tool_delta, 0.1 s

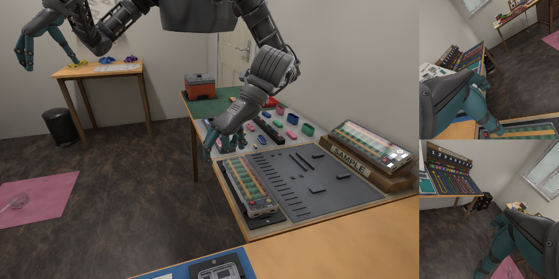R -456 118 611, 0 100 0, -69 0 -73, 96, tips 15 -12 123, 21 106 124, 4 106 125, -13 107 122. L 39 291 407, 0 100 -1, 83 1 55, 90, tips 15 5 125, 24 -99 125, 6 -100 125, -10 -40 66. Base. Camera 431, 0 53 85, 100 0 0

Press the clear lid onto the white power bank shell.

done
